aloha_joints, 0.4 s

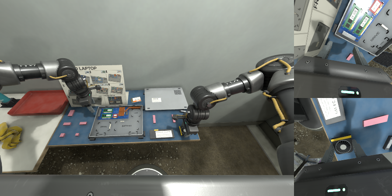R joints 92 31 -124 128 -62 -18 -90, 374 -229 36, 0 0 -100, 100 4 0, 55. L joints 97 45 -117 99 -68 2 -109, 516 360 87, 0 0 -100, -95 -31 0, 66. Torso joints 773. Base. Head 0 50. Camera 127 0 642, 64 0 -77, 0 -100 0
[1.700, 0.789, -2.038, 1.721, -1.184, 0.037, -1.907, 0.60, 1.609, 0.542, -2.164, 2.229, -1.078, -0.307, -1.578, 0.50, 0.773, 0.000, 0.000, 0.000, 0.002, 0.877]

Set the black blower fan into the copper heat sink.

[1.697, 0.789, -2.039, 1.717, -1.181, 0.037, -1.911, 0.60, 1.696, 0.393, -2.097, 2.186, -1.113, -0.170, -1.187, 0.39, 0.774, 0.000, 0.000, 0.000, 0.002, 0.876]
